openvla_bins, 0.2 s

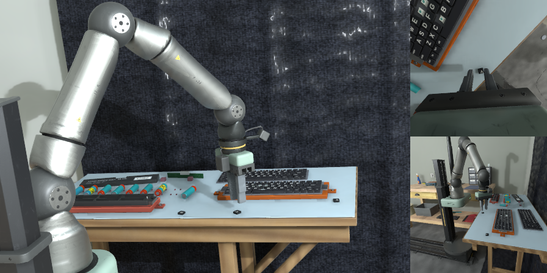R 83 151 1553, 10 97 23, 48 15 -86, 25. Camera 548, -10 -97 -23

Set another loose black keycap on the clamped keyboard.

126 138 125 126 105 122 58
